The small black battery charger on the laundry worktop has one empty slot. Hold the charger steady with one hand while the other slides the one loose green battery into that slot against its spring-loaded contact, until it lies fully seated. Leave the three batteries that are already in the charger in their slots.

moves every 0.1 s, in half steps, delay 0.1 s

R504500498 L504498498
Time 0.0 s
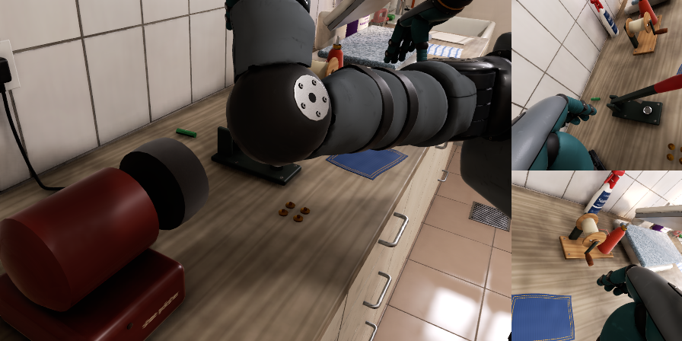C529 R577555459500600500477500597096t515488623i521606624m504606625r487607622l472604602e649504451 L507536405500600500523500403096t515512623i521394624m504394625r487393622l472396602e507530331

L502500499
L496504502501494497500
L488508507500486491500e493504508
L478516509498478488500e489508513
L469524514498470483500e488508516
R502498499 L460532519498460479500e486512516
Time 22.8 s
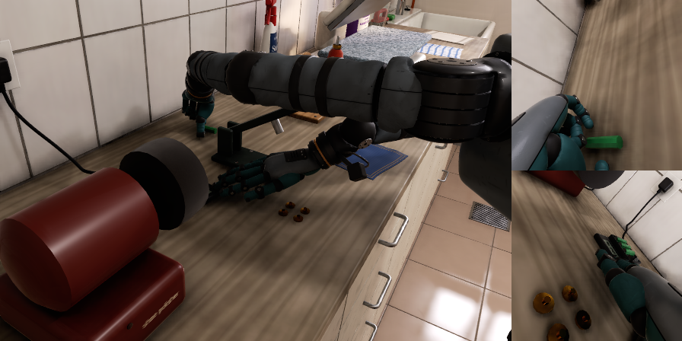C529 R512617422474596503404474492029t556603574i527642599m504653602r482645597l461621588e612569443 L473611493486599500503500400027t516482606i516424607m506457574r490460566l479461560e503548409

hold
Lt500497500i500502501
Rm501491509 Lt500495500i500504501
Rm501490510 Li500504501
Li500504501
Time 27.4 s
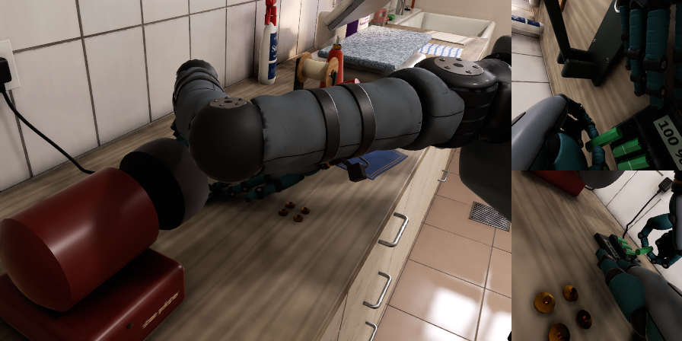C529 R512617422474596503404474492029t556603574i526641600m504654601r482645597l461619590e612569443 L468598433447585506462483409003t518467606i519442608m506455563r490458557l478459551e497543346

Rm501492509 Lm500500502r500500502
hold
Rm501491509
L502500499
L500500500
hold
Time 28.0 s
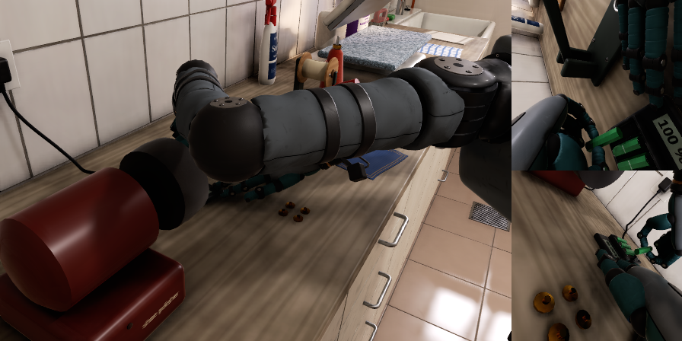C529 R512617422473596503404474492029t556604574i526641600m505653602r482645597l461620588e612569443 L468598433447585506462483409003t518467606i519442608m506456566r490458559l479459553e497543346

hold
hold
L503506501502500504500
L503514501506500506500
L504516498505502504500
L504514495
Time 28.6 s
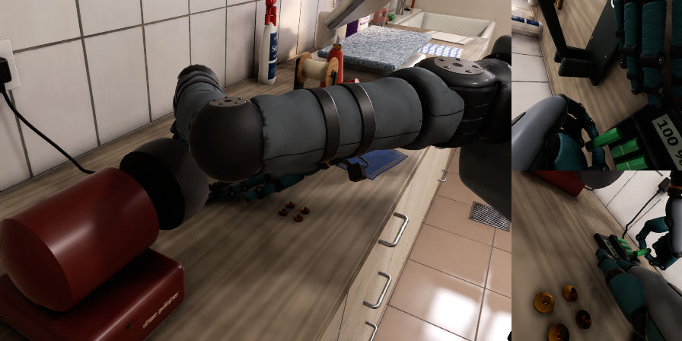C529 R512617422473596503404474492029t556603574i526641600m505653602r482645597l461621588e612569443 L468600434445583508463484409003t518467606i519442608m506456566r490458559l479459553e498543346

L507510496501500502500
L509504495
L510500493
L510500493t499499499i500503498m500500501l500500501
Lt500499500i500501500m500500501l500500501
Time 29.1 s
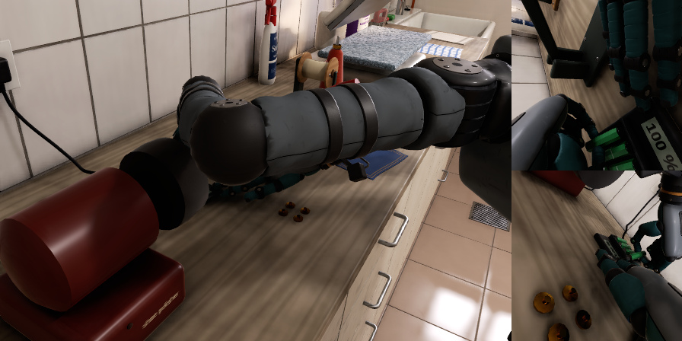C529 R512617422473596503404474492029t556603574i526641600m504653602r482645597l461621588e612569443 L469602432444583508462484409003t518467606i519442608m506456566r490458559l479459553e498543344

Lt500501500i500499500m500500499l500500499
Lt500502500i500499500m500500499l500500499
Li500498499
Lt500503500i500498500
Lt500503500i500497500
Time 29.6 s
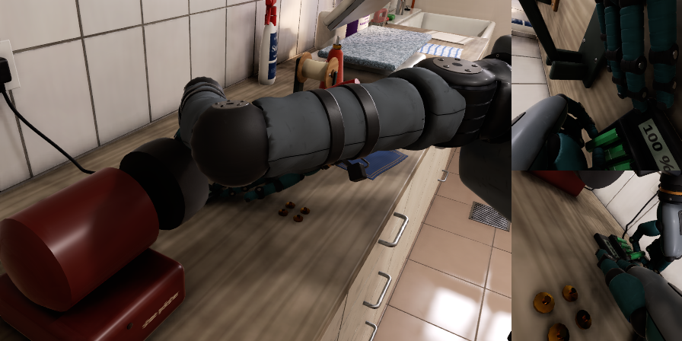C529 R512617422473596503404474492029t556603574i526641600m504653602r482645597l460621588e612569443 L470602432445583508462484409006t517469607i518440608m506456566r490458559l478459553e498543344

Rm500491509 Lt500501500i499497500m500501504r500501503l500500502
Lm500500506r500502503l500500503
Rl500499501 Lm500500506r500502504l501502505
Rm501491509l500502497 Lm500500505r500501503
L500496500497502499500m500500502l501501503
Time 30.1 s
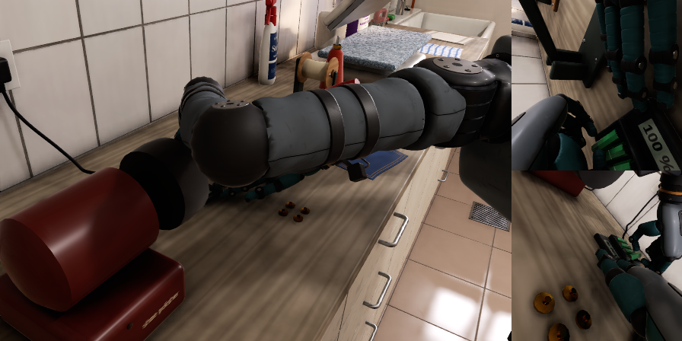C529 R512617422473596503404474492029t556603574i526641600m504653602r482645597l461620589e612569443 L470602432444583508462484409009t517470607i518436608m506456572r490460563l478460557e498543344

L497492504495506498500m500500502r500500502
L494494506492510498500r500500502l500500502
L491496509489514497500l500500501
L488496511489516497500
L488496511489518497500t500497500i500503500
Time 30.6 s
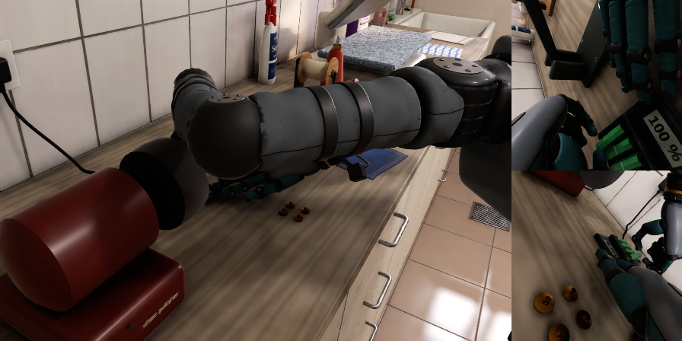C529 R512617422473596503404474492029t556603574i526641600m504653602r482645597l461621588e612569443 L468601434447584507455479413009t517470607i518436608m506456574r490460566l479461559e497543348

L486496512486520496500t500495500i501505500
L484496513484522495500i501505500
L491496509489514497500i501505500
Li500505500
Lt500499500i500505500
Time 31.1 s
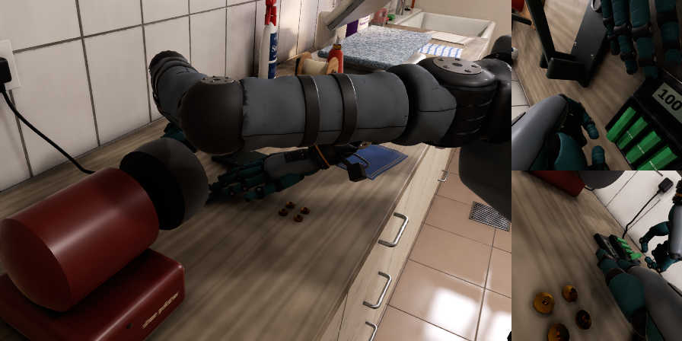C529 R512617422473596503404474492029t556603574i526641600m504653602r482645597l461621588e612569443 L464601437451587506440471425002t517465607i519441608m506456574r490460566l479461559e494542358

Rm501492509 Lt500498500i500505500
Lt500497500i501505500
Lt500497500
Lt500497500i500502499
Rm501491509 Lt500496499i500501499
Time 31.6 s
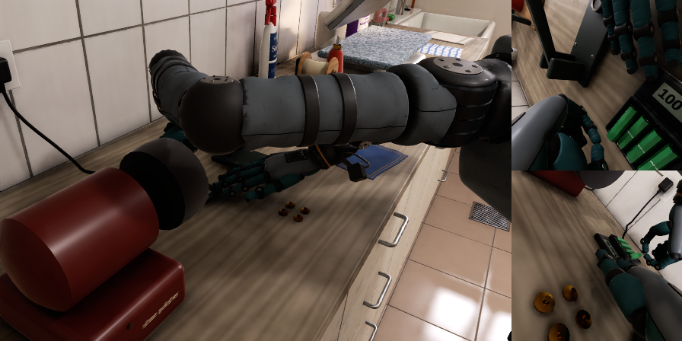C529 R512617422473596503404474492029t556603574i526641600m504654602r482645597l461621588e612569443 L464601437451587506440471425000t517462607i519449608m506456574r490460566l479461559e494542358

L501498497t500495499
L497498490t500499499i500502499
Rm501492508 L496500484t501499498i501503498m500500498r500499498l500500498
Rl500499501 L503500485m500500497r500500497
Rl499502497 L508500489t501498499m500500497r500500497l501500497
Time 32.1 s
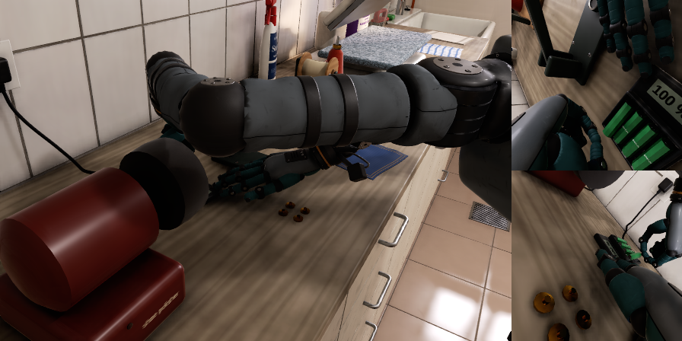C529 R512617422473596503404474492029t556603574i526642600m504653602r482645597l461621588e612569443 L463601435451587506440471425000t517461606i519449608m506456573r490460565l478461559e494542356

L511500492m500500497r500500497l501499498
L512500493i500502499m500500497l501499498
L512502496t500498499r500499498
L510506497l500500499
L508508498
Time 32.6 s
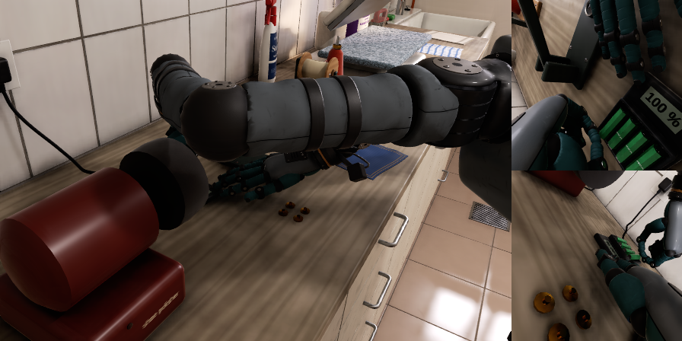C529 R512617422473596503404474492029t556603574i526642599m504654602r482645597l460621588e612569443 L465602434451587506441472425000t518461606i520450607m506456569r490459561l479460555e495542354

L508510498
hold
Rm501491508 L502506499t500498499
L496500505i500501500
L493498508
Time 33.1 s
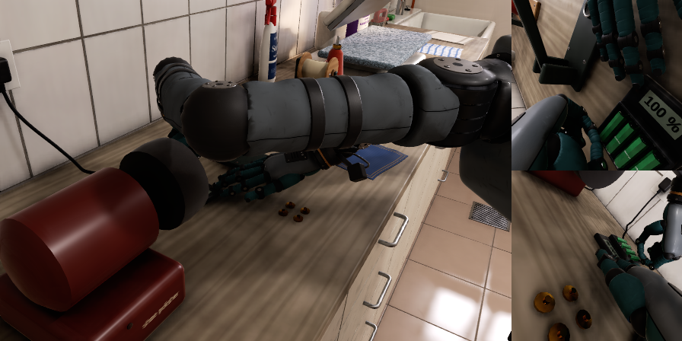C529 R512617422474596503404474492029t556603574i526642599m504653601r482645597l460621588e612569443 L465603434451587505440471425000t517461606i520450607m506456568r490459561l479460555e494542355

Rm501490510 L495490507
Rm501492509 L501482502i500501499
L511486492
Rm501491509 L518494483
L516506487t500499499
